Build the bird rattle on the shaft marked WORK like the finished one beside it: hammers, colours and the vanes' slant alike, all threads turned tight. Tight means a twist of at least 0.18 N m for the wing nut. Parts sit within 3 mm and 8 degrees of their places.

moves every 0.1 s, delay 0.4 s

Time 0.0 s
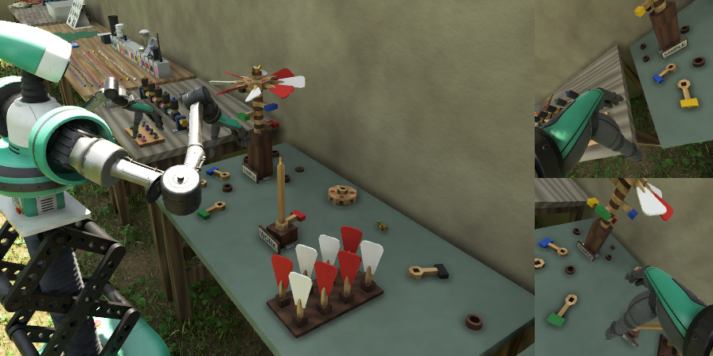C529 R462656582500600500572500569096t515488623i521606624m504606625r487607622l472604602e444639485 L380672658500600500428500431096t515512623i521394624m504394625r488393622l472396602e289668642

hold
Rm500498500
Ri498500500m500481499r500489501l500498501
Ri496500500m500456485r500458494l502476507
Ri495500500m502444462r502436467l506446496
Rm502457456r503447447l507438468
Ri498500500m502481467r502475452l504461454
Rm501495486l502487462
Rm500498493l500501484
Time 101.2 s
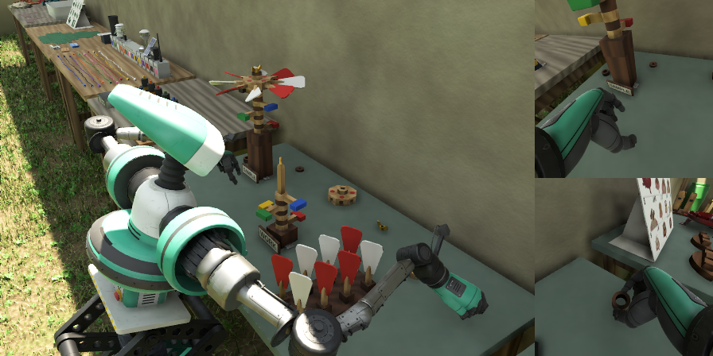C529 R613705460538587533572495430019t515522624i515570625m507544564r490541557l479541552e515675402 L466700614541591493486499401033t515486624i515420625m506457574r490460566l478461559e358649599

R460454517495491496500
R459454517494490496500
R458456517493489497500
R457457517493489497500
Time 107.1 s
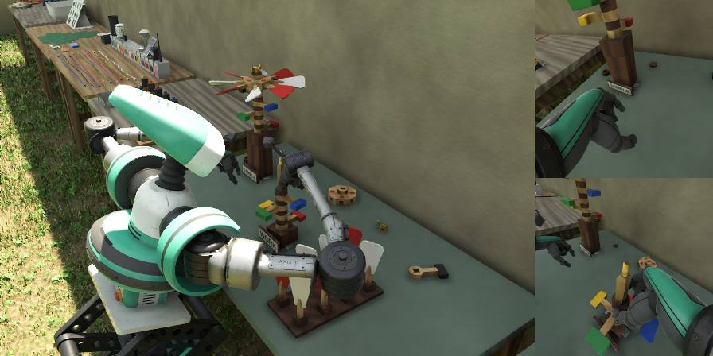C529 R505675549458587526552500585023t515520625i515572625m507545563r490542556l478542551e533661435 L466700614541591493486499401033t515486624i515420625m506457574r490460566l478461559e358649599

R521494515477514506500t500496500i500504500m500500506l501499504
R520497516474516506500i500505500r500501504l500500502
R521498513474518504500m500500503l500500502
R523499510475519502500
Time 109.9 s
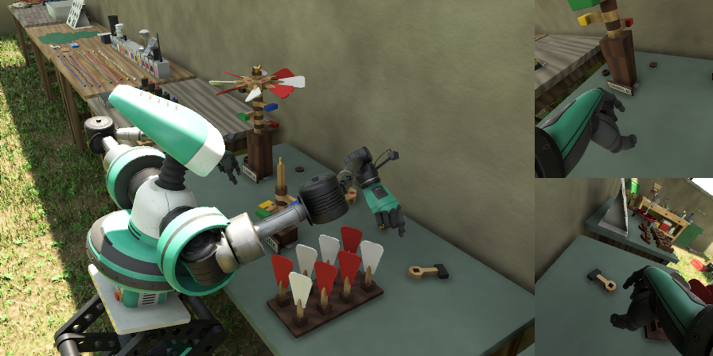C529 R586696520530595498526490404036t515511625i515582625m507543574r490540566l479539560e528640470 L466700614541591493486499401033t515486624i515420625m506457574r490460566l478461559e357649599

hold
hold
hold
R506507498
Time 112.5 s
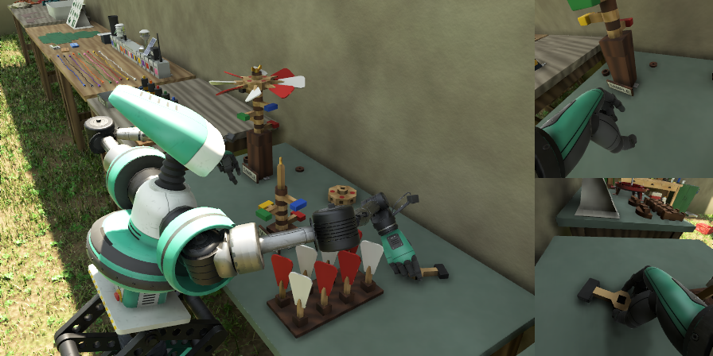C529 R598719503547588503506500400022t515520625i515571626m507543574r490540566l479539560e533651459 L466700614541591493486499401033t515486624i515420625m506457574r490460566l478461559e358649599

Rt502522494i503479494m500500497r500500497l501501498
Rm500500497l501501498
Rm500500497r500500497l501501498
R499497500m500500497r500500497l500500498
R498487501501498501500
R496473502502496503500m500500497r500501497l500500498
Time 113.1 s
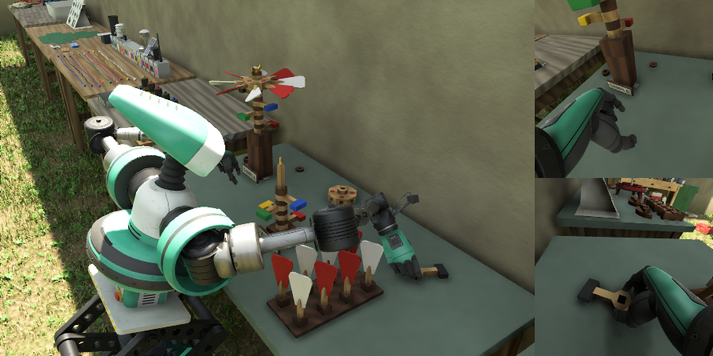C529 R598719503547588503506500400019t515522624i516569625m507543569r490540561l479540555e533651459 L466700614541591493486499401033t515486624i515420625m506457574r490460566l478461559e358649599

R490458504503491507500
R484449507504486510500
R479446511506481512500m500501498r500501499l500501499
R475448513507478513500
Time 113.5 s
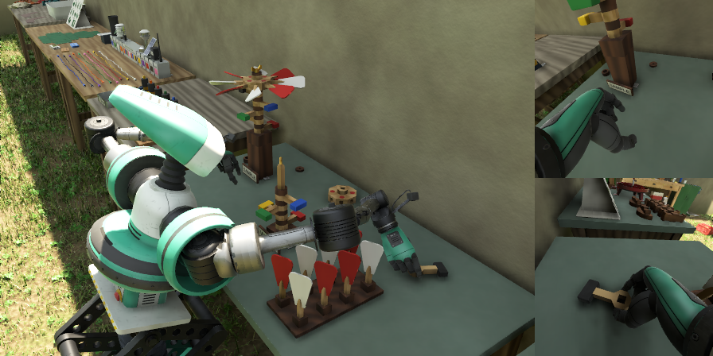C529 R598716503546589504508501400019t515522624i516570625m507543567r490540559l479540554e533650458 L466700614540591493486499401033t515486624i515420625m506457574r490460566l478461559e358649599

R472450515507475512500
R470452517507473511500m500501499r499501499l500501499e492482477
R468455518508472510500e492484480
R466457519508471508500
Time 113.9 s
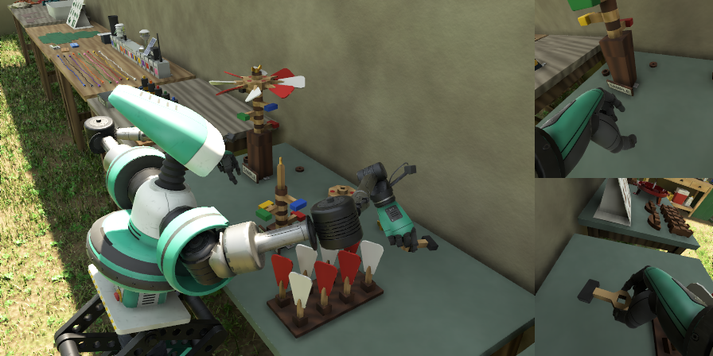C529 R590695508529593520529511405019t515522624i516570625m507544564r490541557l478541552e531640449 L466700614541591493486499401033t515486624i515420625m506457574r490460566l478461559e358649599

R465460519508470506500
R465463519508469504500
R465466520508469502500
R464468520508469500500
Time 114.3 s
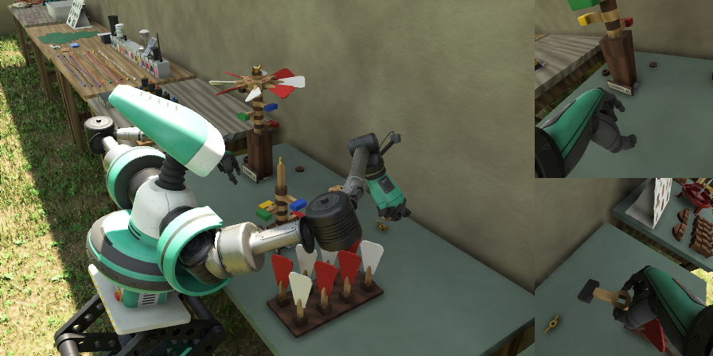C529 R576675516504593537561528426020t515523624i516570625m507545563r490542556l478542551e528632439 L466700614541591493486499401033t515486624i515420625m506457574r490460566l478461559e358649599

R463470520508470498500
R461472520508470496500
R460474521509470494500e498497497
R460476521509470493500e498497498
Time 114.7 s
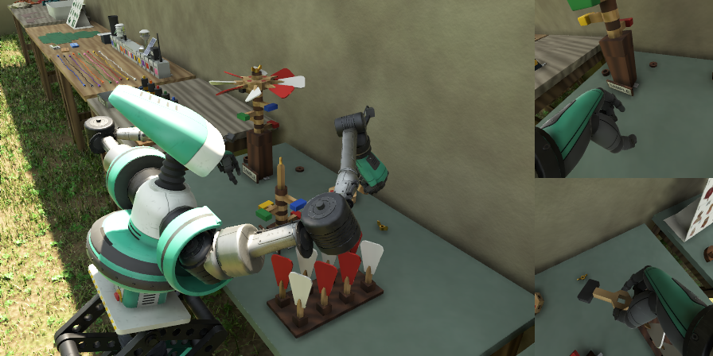C529 R560660525481588544585537463020t515523624i516570625m507545563r490542556l478542551e526630433 L466700614541591493486499401033t515486624i515420625m506457574r490460566l478461559e358649599

R459478520508471491500t503521495i502478493r500501500
R458481520508472489500
R456485519509472488500
R455490518508474487500
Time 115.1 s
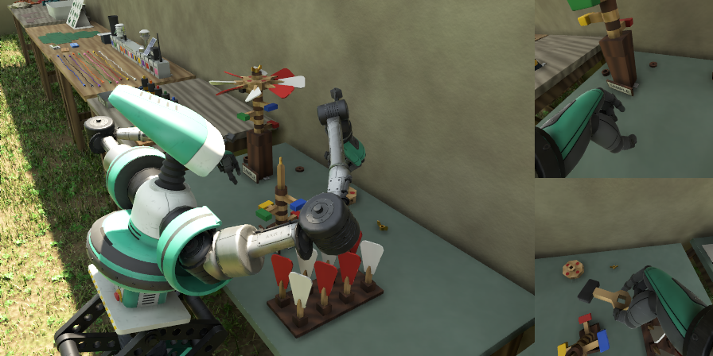C529 R543648535468585542595532509020t515523624i516570625m507545563r490542556l478542551e525629432 L466700614541591493486499401033t515486624i515420625m506457574r490460566l478461559e358649599

R461495514507479488500
R470498510505484491500e500499501
R483500505503491496500
hold
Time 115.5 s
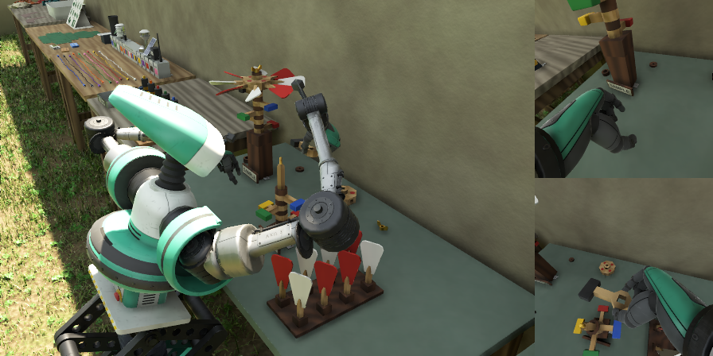C529 R524641543466587537586513550020t516522624i514569625m507545563r490543556l478542551e525628433 L466700614541591493486499401033t515486624i515420625m506457574r490460566l478461559e358649599

hold
hold
hold
hold
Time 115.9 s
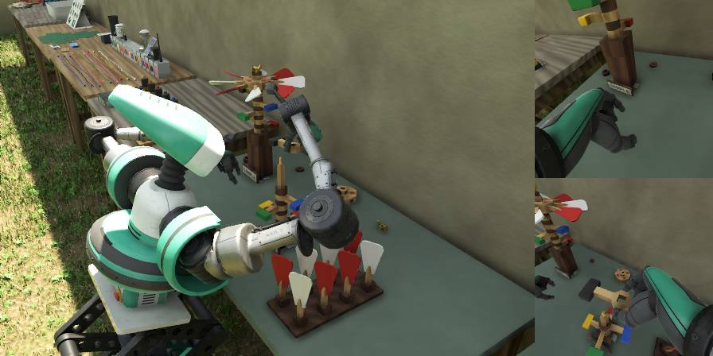C529 R514640547469588535575500566020t516522624i514569625m507545563r490543556l478542551e525628434 L466700614541591493486499401033t515486624i515420625m506457574r490460566l478461559e358649599

R489502502500499500500
R479505503500498500500t501521495
R477507503500497500500
R481510502
R489513501500499500500
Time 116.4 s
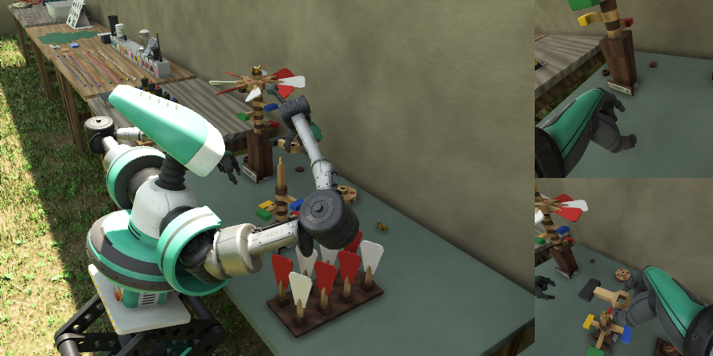C529 R514640547469588535575500566020t516522624i514569625m507545563r490543556l478542551e525628434 L466700614541591493486499401033t515486624i515420625m506457574r490460566l478461559e358649599

R496516500500499500500
R500517500
R501517500
R500517500t500521494e501503496
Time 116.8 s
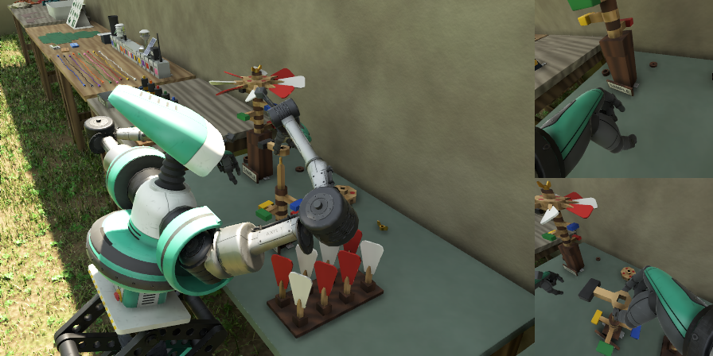C529 R505644549468588534573500568020t516522624i514569625m507545563r490543556l478542551e525627436 L466700614541591493486499401033t515486624i515420625m506457574r490460566l478461559e358649599

R499518499
R499522499
R500527500
R500528500
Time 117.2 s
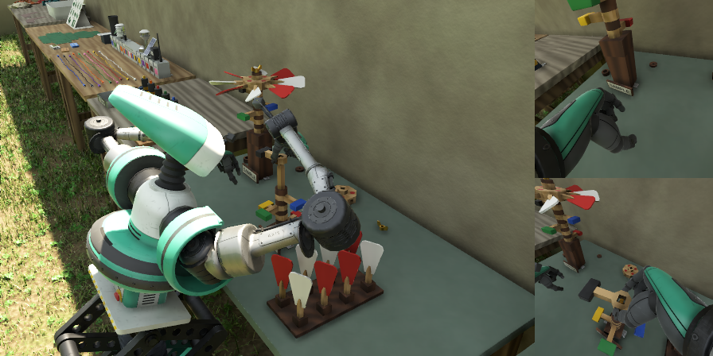C529 R505652549467588534572500569020t516522624i514569625m507545563r490543556l478542551e526630435 L466700614541591493486499401033t515486624i515420625m506457574r490460566l478461559e358649599

R500527500
R500523499
R500518499
R499510500
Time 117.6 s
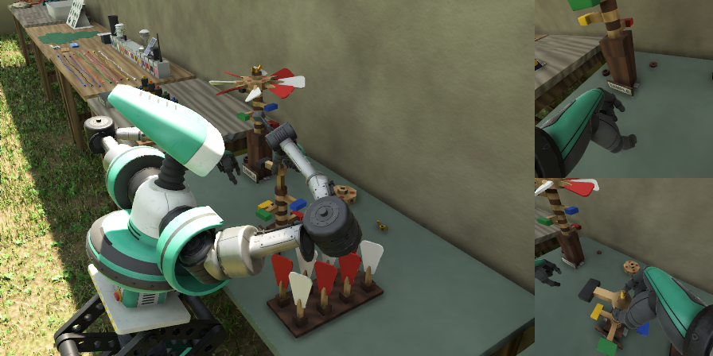C529 R505662549467588534572500569020t515522624i514569625m507545563r490543556l478542551e528634434 L466700614541591493486499401033t515486624i515420625m506457574r490460566l478461559e358649599

R500504500
hold
hold
R500499499t501516497i503483496 L508488498499501501500
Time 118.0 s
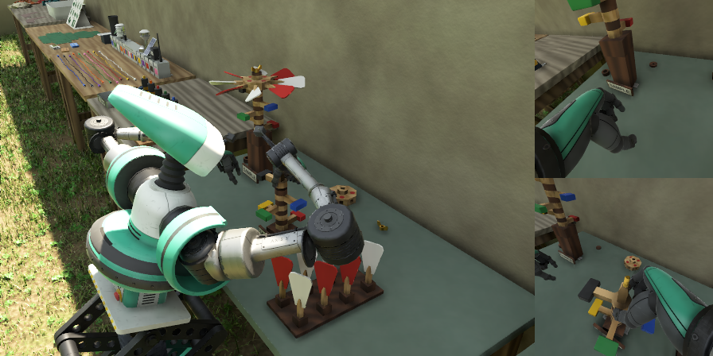C529 R505671549467588534572500569020t515522624i514569625m507545563r490543556l478542551e529637433 L466700614541591493486499401033t515486624i515420625m506457574r490460566l478461559e358649599

Rt500505499i501494499 L517475495
R501499499t500499500i500501500 L528465492498502501500
R503497497t500499500i500501500 L535461490497504502500
R509492491t500498500i500502500 L542460489497504502500
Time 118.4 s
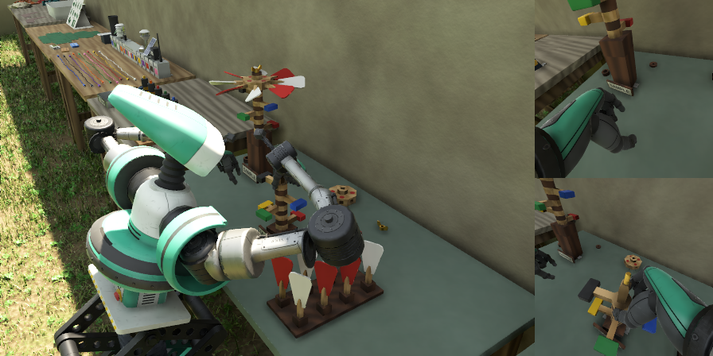C529 R505672549467588534572500569020t515522624i514569625m507545563r490543556l478542551e529637433 L466699614540591493486499401033t515486624i515420625m506457574r490460566l478461559e359650600

R516487485t500498500i500502500e495499479 L546463487497504502500
R521484479t500495500i500506500m500499502r500499501l500499501e494503475 L549468485497503501500
R525483476500501500500t500494500i500507500m500499505r500500503l500500503e494506474 L551472484499502501500e575505506
R532481473499503499500t500496500m500498507r500499504l500499504e492507473 L552477484501500499500e565489499
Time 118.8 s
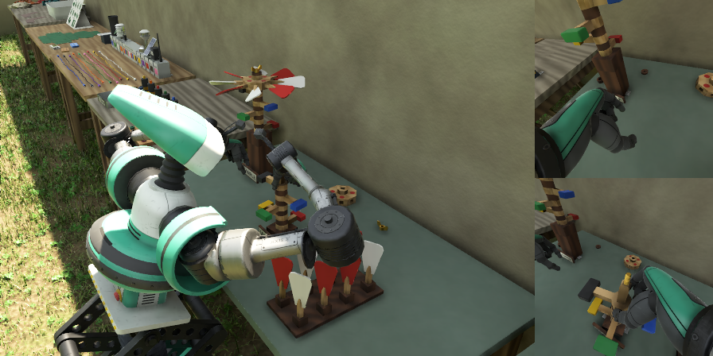C529 R506671548467588534572500569023t515520624i514572625m507545563r490543556l478542551e528637431 L478684610538592488482495402033t515486624i515420625m506457574r490460566l478461559e380665612

R538478471499504499500m500499507r500499503l501498506e491506473 L550481484504497497500e553480496
R541478470499506499500m500500506r500498506e491506477 L540486488506494496500e539480495
R543478470498507499500m500501504l500499502e492505481 L529490492507493495500e528487494
R544477472498508499500r500499505l500500502e494502487 L515495497504495496500e514494496
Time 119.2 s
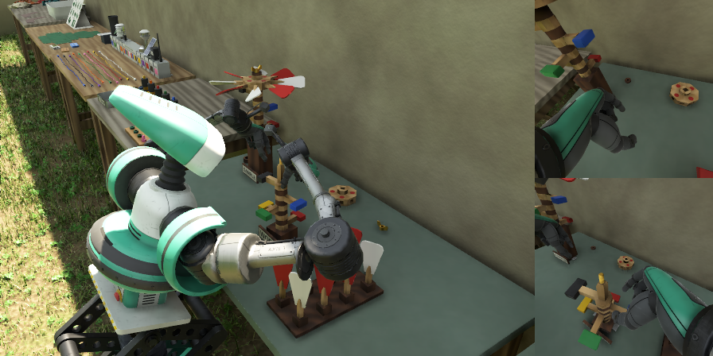C529 R515664539468588534573500568031t515515624i514578625m507544566r490543558l478542553e525639420 L499671603535592483478491403033t515486624i515420625m506457574r490460566l478461559e412668614

R542478475498508498500m500500502r500500502e495500491 L504499499
R533483481498507498500
R523488487499506499500r500500501
R512494493l501499501
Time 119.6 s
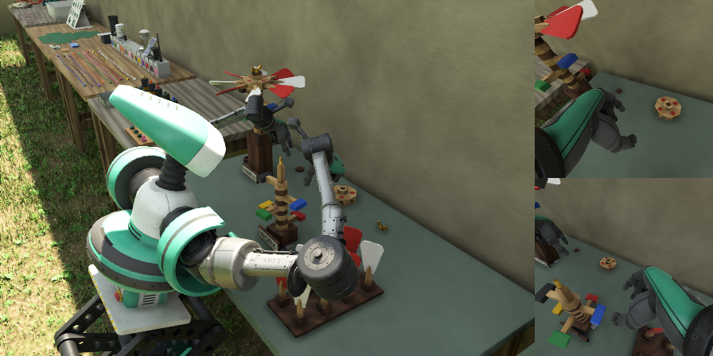C529 R531656527472589535578500562032t515514624i514579625m507543573r490541563l478540558e522641413 L514666599540591492485498401033t515486624i515420625m506457574r490460566l478461559e424662612

R504498497
hold
hold
hold
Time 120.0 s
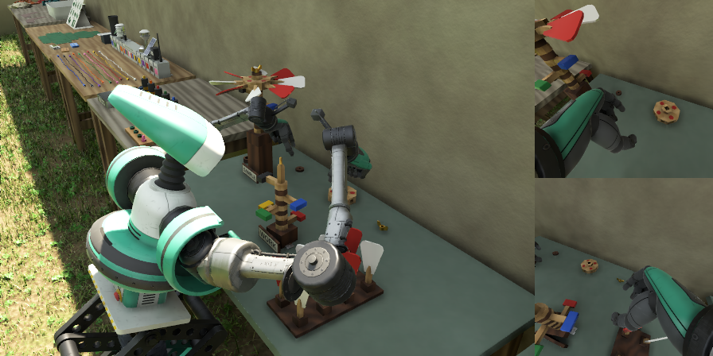C529 R545648518477590536584500554032t515514624i514579625m507543574r490540566l478540559e520641410 L515666599542591494486499401033t515486624i515420625m506457574r490460566l478461559e425662611

hold
hold
R500500501
hold
R500500500
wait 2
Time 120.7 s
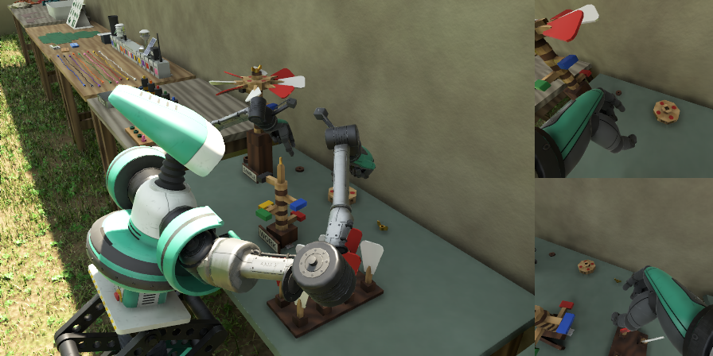C529 R546648517477590536585500553032t515514624i514579625m507543575r490540566l479539560e520641410 L515666599542591494486499401033t515486624i515420625m506457574r490460566l478461559e425662612

R500503500499500500500e504507503 L500503500e505510499
R501512501e511525508 L502512501e514532498
R503523502e517543512 L503524501500500501500e521549498
R504529502499500501500e518552514 L503530501e516544502
R502526501e517550514 L501527501e505526508
R498521499e515546514 L498520500e500514511
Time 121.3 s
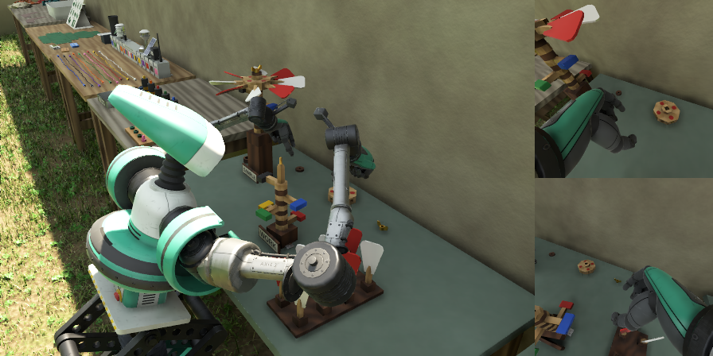C529 R546648517477590536585500553032t515514624i514579625m507543575r490540566l479539560e521642410 L515666599542591494486499401033t515486624i515420625m506457574r490460566l478461559e425663611

R496514498501500499500e515543516 L497514499e502511510
R496505498e514534517 L497505499e504507508
R498498498e509518513 L498497498500500499500e502500504
R498495499500500499500
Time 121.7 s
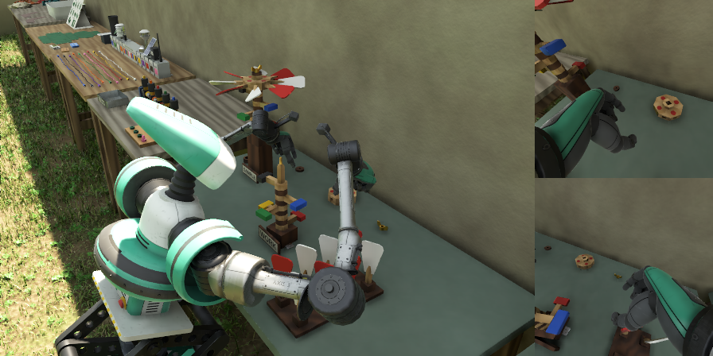C529 R548661518476591535585502553032t515514624i514579625m507543575r490540566l479539560e530667417 L516679599541591494486499401033t515486624i515420625m506457574r490460566l478461559e431681614

hold
hold
hold
L489506505t500502500i500498500e482497505
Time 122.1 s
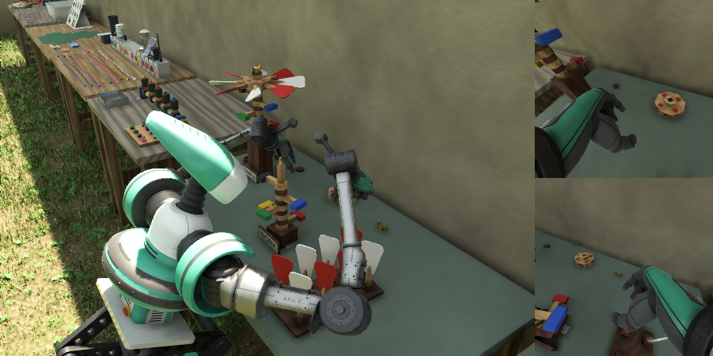C529 R547664518477590536585501553032t515514624i514579625m507543575r490540566l479539560e534677422 L516682599541591494486499401033t515486624i515420625m506457574r490460566l478461559e432683616

L474510508e461492509
L460515512499501500500e443494509
L452519515497502500500e432500504
L449520519497502500500e424502497
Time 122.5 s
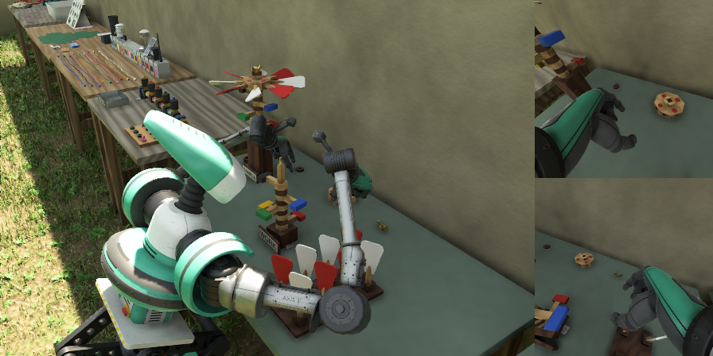C529 R546663517478591536585500553032t515514624i514579625m507543575r490540566l479539560e534676422 L515681599542591494486499401033t515486624i515420625m506457574r490460566l478461559e431683616

L449518523497502500500
L450517526496503500500
L451515529495504499500
L453514533495504499500
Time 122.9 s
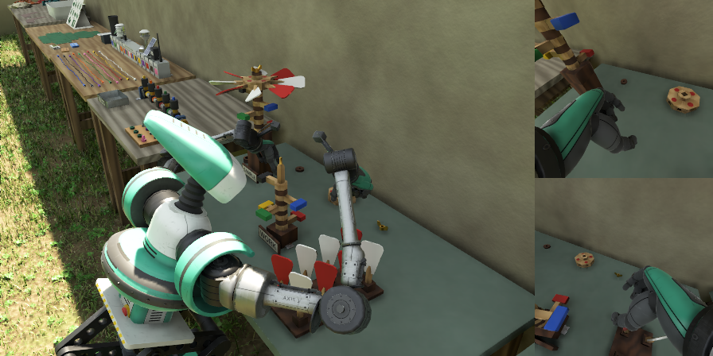C529 R546663517478591536585500553032t515514624i514579625m507543575r490540566l479539560e534676422 L500687604542590492485498401035t515488624i515418625m506457574r490460566l478461559e409681619

L455513536495505499500
L459511540494506498500
L462509545493507497500
L466509549493509497500e488501486
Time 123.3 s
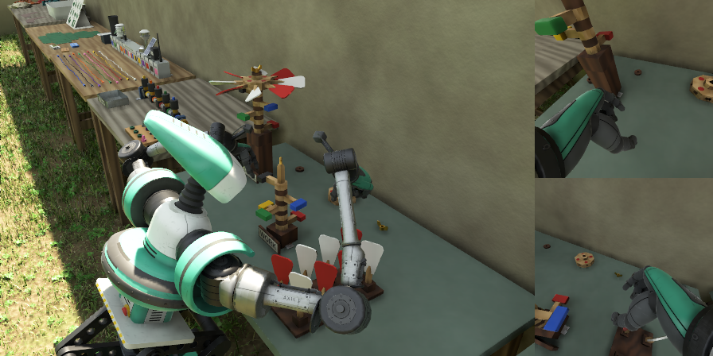C529 R546663517478591536585500553032t515514624i514579625m507543575r490540566l479539560e534676422 L477695617543589484480492402036t515488624i515418625m506457574r490460566l478461559e366674606

L471509552494511497500e498508500
L479508554495512496500
R500500500 L486507556497513496500
L494508556500514496500
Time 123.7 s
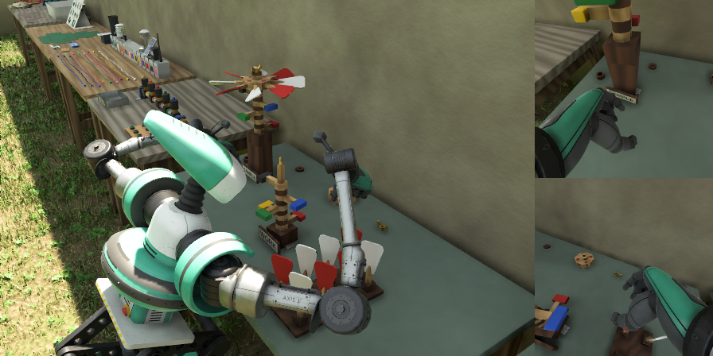C529 R546663517478591536585500553032t515514624i514579625m507543575r490540566l479539560e534676422 L463699632543586474472485405036t515488624i515418625m506457574r490460566l478461559e354669595

L501507557503514496500
L509507556507514496500
L516507554509514497500
L523508551511512499500
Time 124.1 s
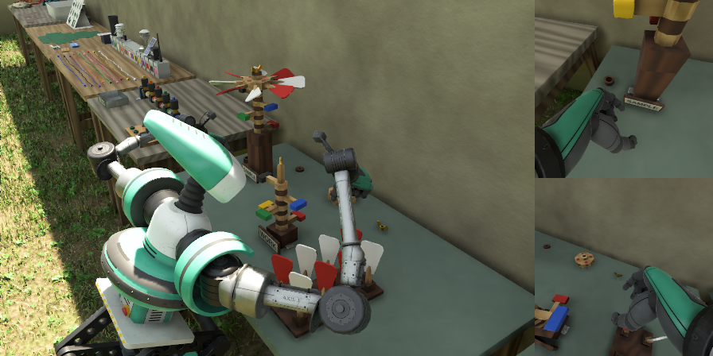C529 R546663517478591536585500553032t515514624i514579625m507543575r490540566l479539560e534676422 L453703658542581458452480414036t515488624i515418625m506457574r490460566l478461559e361674602

L527508546511510500500
L524506535509507500500
L518504523507504500500
L510502512
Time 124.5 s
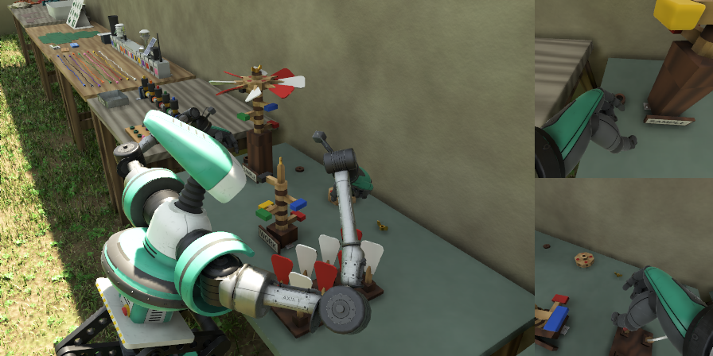C529 R546663517478591536585500553032t515514624i514579625m507543575r490540566l479539560e534676422 L457705679538581457436489424036t515488624i515418625m506457574r490460566l478461559e377679612

L504500504502501501500
hold
hold
L506507496
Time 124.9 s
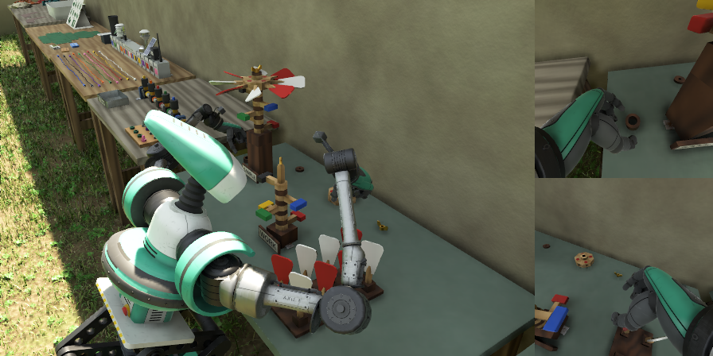C529 R546664517478591536585500553032t515514624i514579625m507543575r490540566l479539560e534676422 L467709694535586462428499431036t515488624i515418625m506457574r490460566l478461559e403681619

L511513492501499499500
L511517492
L507518494e490506499
L504517497e495503499
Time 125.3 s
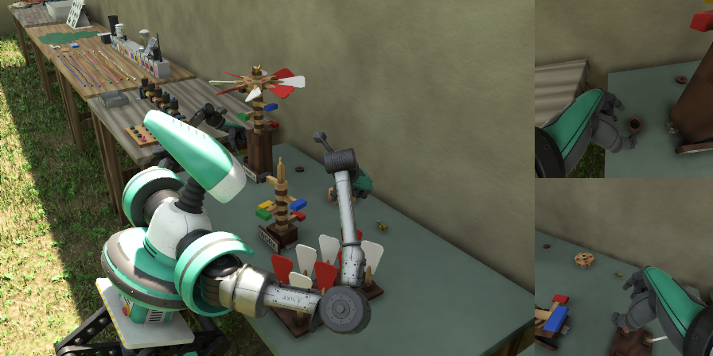C529 R546663517478591536585500553032t515514624i514579625m507543575r490540566l479539560e534676422 L468709695534587463427500431036t515488624i515418625m506457574r490460566l478461559e406680619

L501515499
L499509500
L500503500
hold
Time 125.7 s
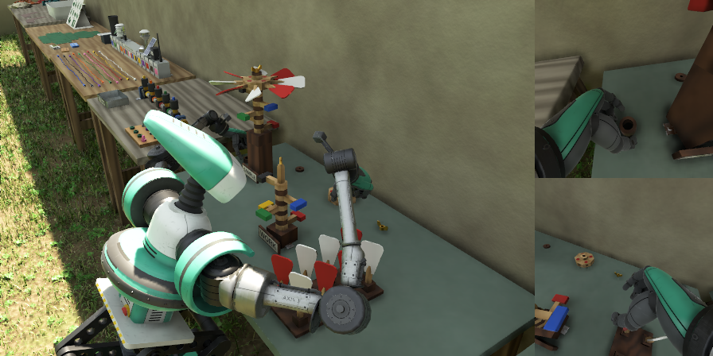C529 R546663517478591536585500553032t515514624i514579625m507543575r490540566l479539560e534676422 L472717692535587465428501431036t515488624i515418625m506457574r490460566l478461559e400684619

Lt500497500i500503500
Lt500494500i500505500
Li500505500
Li500505500
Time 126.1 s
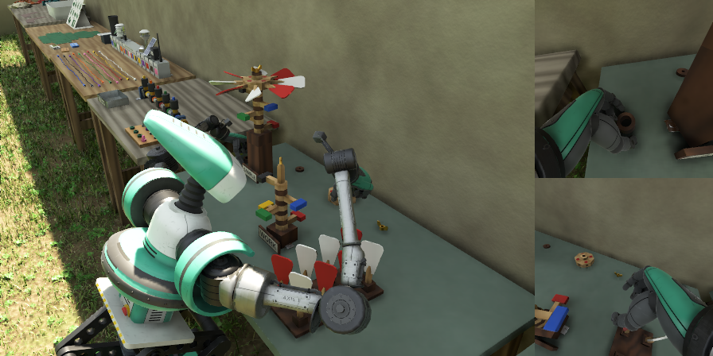C529 R546663517478591536585500553032t515514624i514579625m507543575r490540566l479539560e534676422 L472720692535587465428501431036t515488624i515418625m506457574r490460566l478461559e400685619

Lt500496500i500504500
Li500504500
Lt500497500i500504500
Lt499496500i500504500
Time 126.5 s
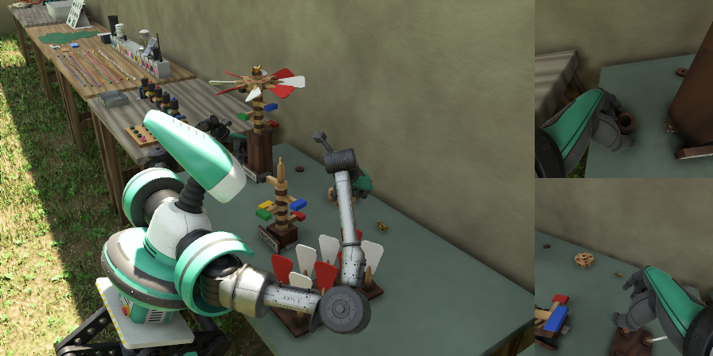C529 R546663517478591536585500553032t515514624i514579625m507543575r490540566l479539560e534676422 L472720692535587465428501431029t515483624i515423625m506457574r490460566l478461559e400685619

Li500504500
Lt499496500i500504500
Lt500499500i500501500
Lt500495499i500504499m500500499r500500499
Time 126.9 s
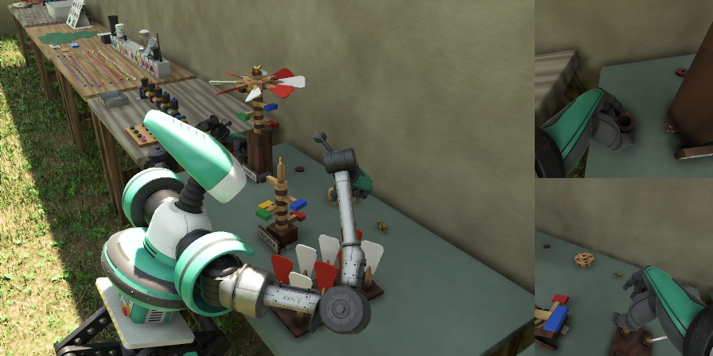C529 R546663517478591536585500553032t515514624i514579625m507543575r490540566l479539560e534676422 L472720692535587465428501431022t516480624i515429625m506457574r490460566l478461559e400685619

Lt500491498i501508498m500500497r500500497l501500497
Lt500489498i501511498
Li501510498m500500497r500500497
Lt500489498i501511498m500500497r500500497l501499498
Lm500500497l501499498
Lm500500497r500500497l500500498
Lm500500497r500500497l500500498
